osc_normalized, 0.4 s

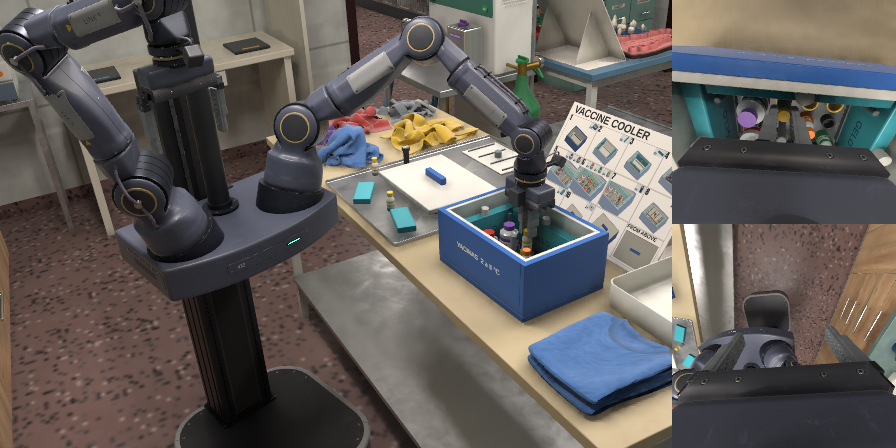R 331 -201 504, 0 0 -100, 0 -100 0, 110. L 501 478 95, 0 0 -100, 98 -22 0, 15. Base. Camera 1310 -645 883, -71 52 -48, 63 77 -10

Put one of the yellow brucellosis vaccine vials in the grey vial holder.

[0.000, 0.000, 0.000, 0.000, 0.000, 0.000, -1.00, 0.002, -0.002, -0.086, 0.000, 0.000, 0.000, 1.00, 0.000, 0.000, 0.000]
